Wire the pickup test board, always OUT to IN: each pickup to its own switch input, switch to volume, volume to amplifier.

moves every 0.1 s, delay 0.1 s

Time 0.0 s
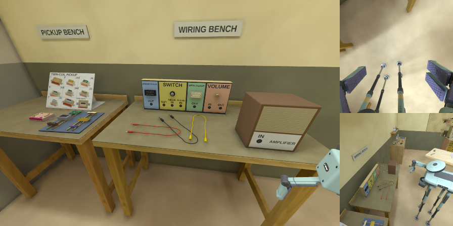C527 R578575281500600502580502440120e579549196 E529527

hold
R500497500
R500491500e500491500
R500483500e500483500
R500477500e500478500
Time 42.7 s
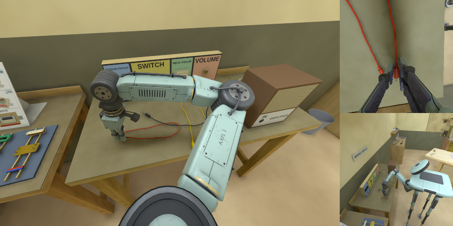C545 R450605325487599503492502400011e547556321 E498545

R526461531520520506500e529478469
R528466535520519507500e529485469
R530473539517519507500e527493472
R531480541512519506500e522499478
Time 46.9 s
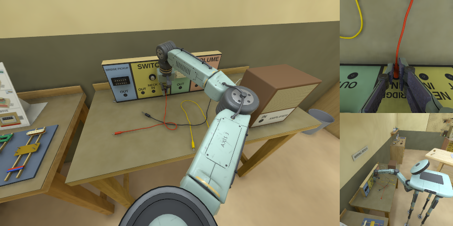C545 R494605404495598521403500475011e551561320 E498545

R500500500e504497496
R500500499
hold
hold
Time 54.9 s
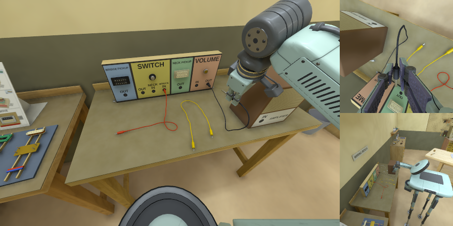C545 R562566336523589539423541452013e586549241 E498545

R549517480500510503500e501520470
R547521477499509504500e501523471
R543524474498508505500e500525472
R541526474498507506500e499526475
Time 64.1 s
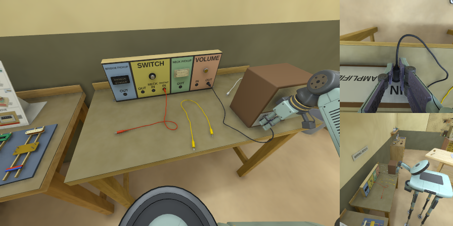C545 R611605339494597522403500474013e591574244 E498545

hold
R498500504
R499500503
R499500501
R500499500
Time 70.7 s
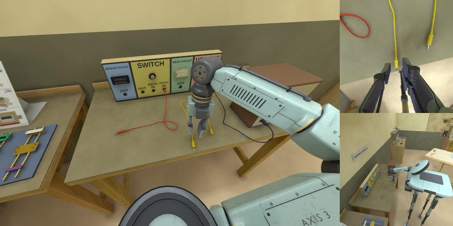C545 R527600326499599488600500494025e585553266 E498545

R500519496500498500500
R500525495500497500500e504511496
R500525496e503510497
R500520498500499500500e502509499
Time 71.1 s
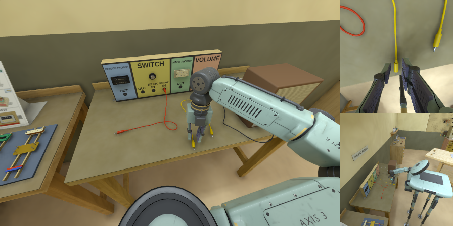C545 R527610324500599488600500497025e587558265 E498545

R500513499e501506500
R500508500
hold
R500501500
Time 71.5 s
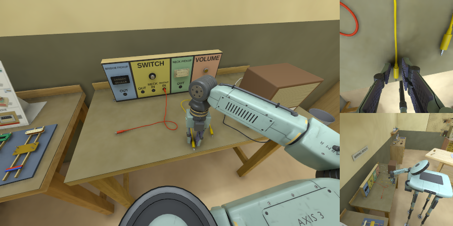C545 R527614324500599488600500497025e587559265 E498545

hold
hold
R500501500500500500475
hold
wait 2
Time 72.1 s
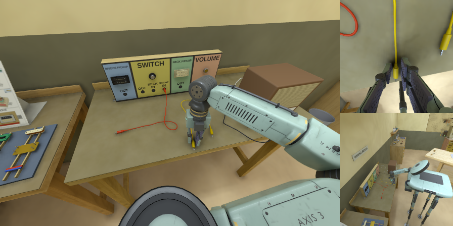C545 R527614324500599488600500497013e587559265 E498545

hold
R500500500
hold
hold
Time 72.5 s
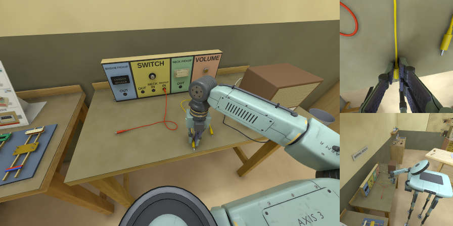C545 R527614324500599488600500497011e587559265 E498545

hold
hold
R500494500
R500486500500503500500
R499474501501510499500
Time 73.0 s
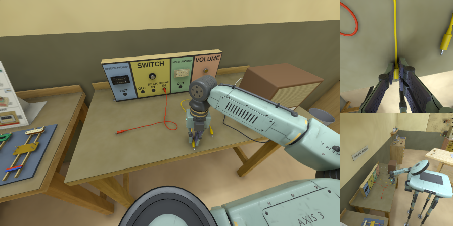C545 R527613324500599488600500497010e587559264 E498545

R497466504504517498500e494474495
R492468510510522497500e493471493
R487477515516524498500e494477491
R485484519519525499500e495481491
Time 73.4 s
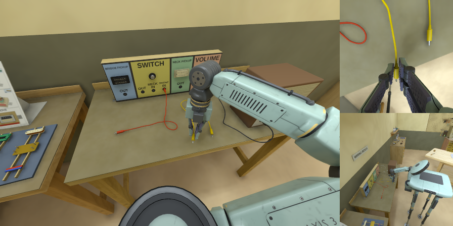C545 R525600327501600498596499471010e585548262 E498545

R485486520520525501500e498493496
R484486520520525503500e501503501
R485486520520524505500e499501502
R487488522518525506500e498495503
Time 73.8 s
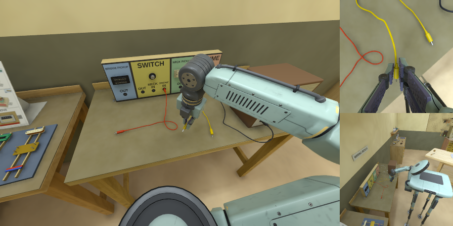C545 R519594334503597523581511443011e584546261 E498545

R489489525517526508500e499504513
R492492528514526511500e500507515
R496494531511527513500
R500497532508528514500
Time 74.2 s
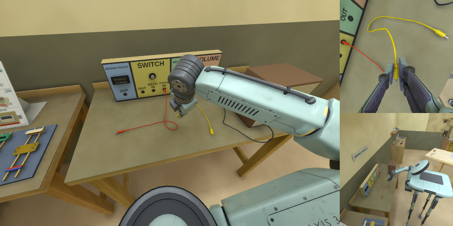C545 R514590345505589544552535422011e583547265 E498545

R502499534505528515500
R504500535504528515500
R504500536504528515500e493499520
R504500536503528516500e493499519
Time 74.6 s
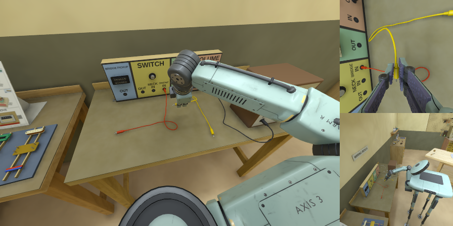C545 R514589359506587549509549413011e581546273 E498545

R504501535502527516500e493502520
R505503533500527517500e493505521
R506505532498527517500e493506521
R508508530495526516500e492507522
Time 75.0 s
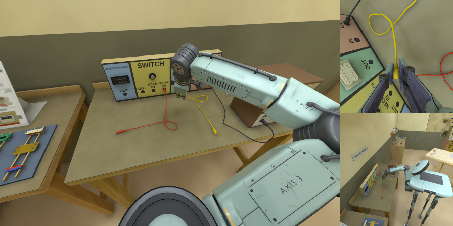C545 R516589374505587549462547420011e578547283 E498545

R509511529493527516500e490509524
R509513527490526516500e489510525
R509513525489525515500
R509514525488525513500
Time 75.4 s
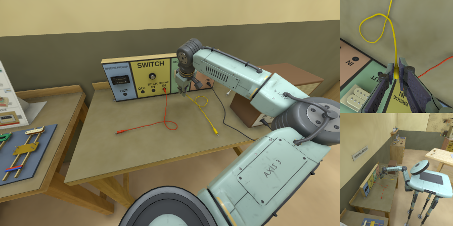C545 R520594387501593538425525439011e573551293 E498545

R507515525488524511500
R502515525490519507500
R498514523493513503500e480505523
R496511518496509501500e483502518
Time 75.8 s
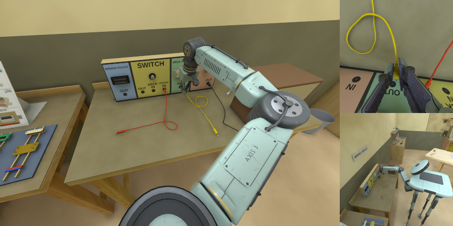C545 R522600398495598521406503466011e566555305 E498545

R497507513498506501500e488501512
R499504507e494501506
R500501503500501500500e498501502
hold
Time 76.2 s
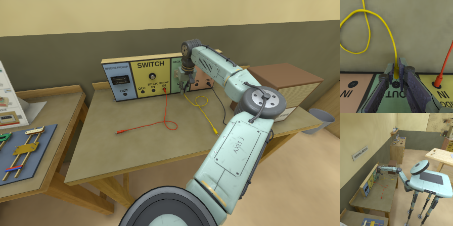C545 R521603404495598517403499475011e560556311 E498545

hold
R499500503
R498500507
R497500508
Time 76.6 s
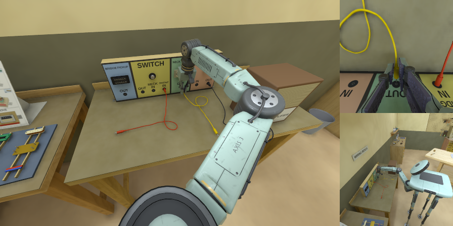C545 R521603404495598517403500475011e560556312 E498545

R498500507501501500500
hold
hold
hold
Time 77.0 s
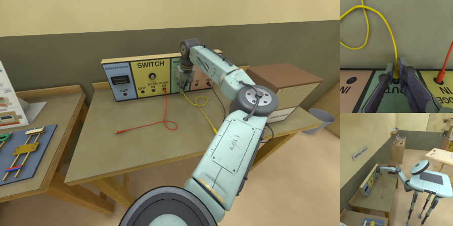C545 R520604407495598518403500476010e558557314 E498545

R499498502502500500500
R499497504503500501500
R498497507504500501500
R498499509
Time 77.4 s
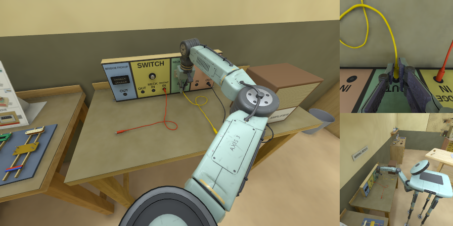C545 R520603408495598520403500476011e558557313 E498545

R497500509503500500500
R497500510503500501500
hold
hold
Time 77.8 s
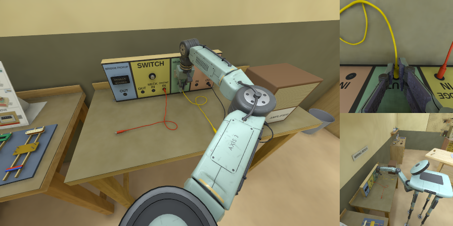C545 R519603410494598521403500476011e557557315 E498545

R499500505503500500500
R499500503
R500500501
R500500499
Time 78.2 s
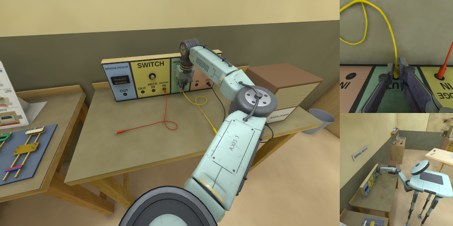C545 R520603410495597522403500476011e558558314 E498545

hold
hold
R500500500500499500514
hold
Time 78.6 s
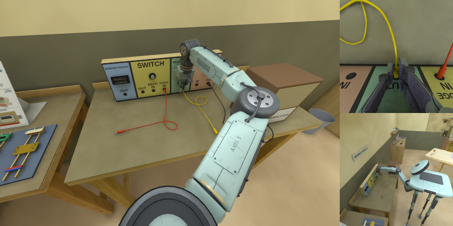C545 R520603409494597524403500476011e559558313 E498545

hold
hold
hold
hold
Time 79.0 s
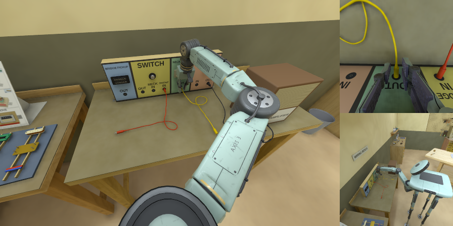C545 R520603409494597524403500475025e559558313 E498545

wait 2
R500495498
R501488494e502490495
R503480485500497499500
R503476476502492498500
R491479468506485495500
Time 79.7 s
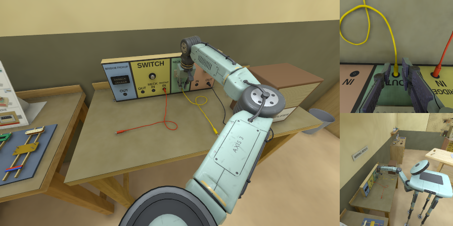C545 R520599406495597524403501474025e560554311 E498545

R478484465511480492500
R466489465515478490500e518487472
R462493466515478489500e512486477
R459496466512478489500e506489485
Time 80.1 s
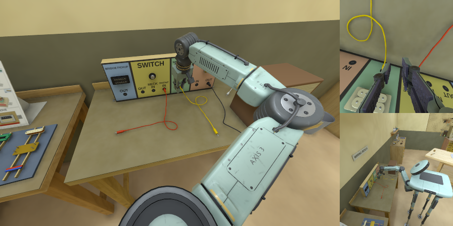C545 R510591390498592540417520448025e570548297 E498545

R458498467509478490500e503501496
R458499467506478491500e501510505
R458499467504478492500e497506508
R459499467501478493500e493498508
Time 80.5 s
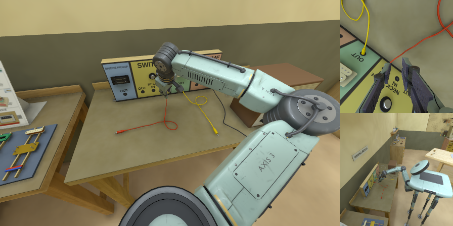C545 R492590376496586551442539429025e570549297 E498545

R459500466499478493500e490494510
R459503466496478493500e486494514
R459505466493477493500e481495519
R459508466489476492500e477497524
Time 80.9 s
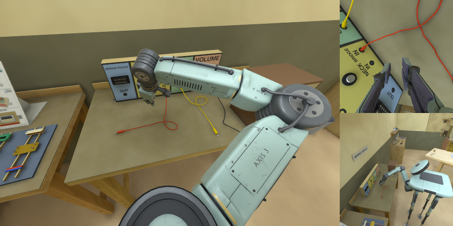C545 R477590363490587548468543415025e566547301 E498545

R460511466485476492500e473500528
R464514469482478494500e471505529
R467514471480479495500e471509529
R471512475482481497500e473512526
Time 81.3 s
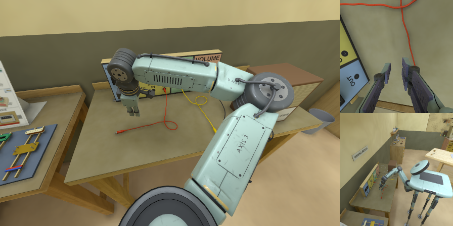C545 R458595347487597521508522403025e552547315 E498545

R475511477484483498500
R483508484488488499500
R489505490492493500500
R495503496497497500500
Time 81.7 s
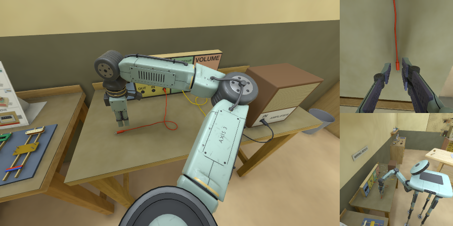C545 R450599339488599499529503404025e544552321 E498545

hold
R500500500
hold
R500500500500500500500
R499504500
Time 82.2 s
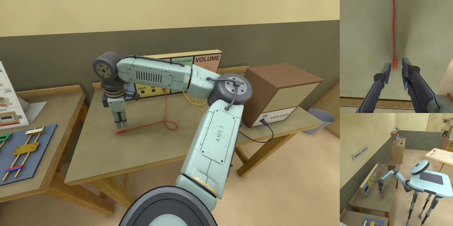C545 R448600338488599496531500405025e543553322 E498545

R497510501500499500500
R495519501500498500500
R493526501500497500500e496510505
R495525500
